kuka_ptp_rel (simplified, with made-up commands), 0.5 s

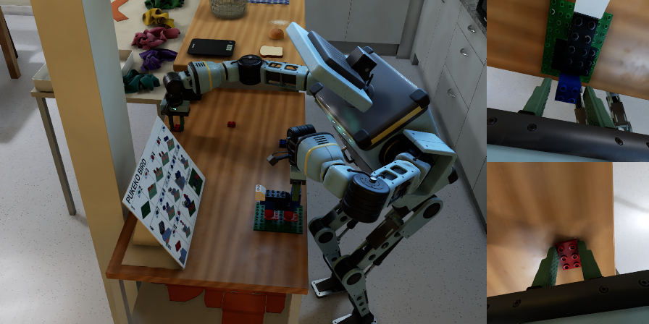R joints 119 49 -91 49 90 -86 -66, 620 -520 14, -1 -2 -100, 91 -41 0, 31. L joints 142 34 -96 127 106 -85 66, 380 109 128, 1 0 -100, -42 -91 -1, 49. Torso joints 330. Base. Camera 937 1139 1164, -27 -73 -62, -94 33 1

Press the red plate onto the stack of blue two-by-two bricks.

R: PTP_REL {A1 3.41, A2 2.48, A3 0.87, A4 8.27, A5 -0.58, A6 -4.25, A7 8.20}
R: GRIP(0.2)
L: PTP_REL {A1 2.73, A2 1.33, A3 1.44, A4 -0.66, A5 3.74, A6 -1.79, A7 -1.77}
SET_torso({t1 2.1})
